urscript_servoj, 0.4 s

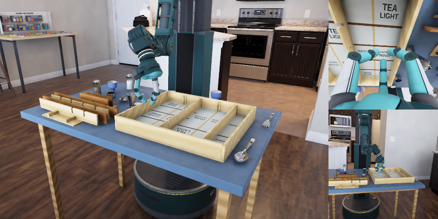R joints -17 11 101 30 -89 134, 433 162 94, -6 -3 -100, -35 -94 4, 22, tips 0 -19 152, 17 10 152, -17 10 152. Torso joints 695. Base. Camera 1150 768 415, -75 -56 -36, -60 80 1
servoj([-0.2916, 0.1920, 1.7636, 0.5274, -1.5514, 2.3372])
rq_move(217)
set_thumb([0.000, -0.019, 0.152])
set_index([0.017, 0.010, 0.152])
set_middle([-0.017, 0.010, 0.152])
set_torso([0.695])
set_base([0.000, 0.000, 0.0000])

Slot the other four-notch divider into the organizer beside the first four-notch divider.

servoj([-0.0159, 0.2372, 1.6985, 0.4362, -1.4706, 2.4599])
rq_move(216)
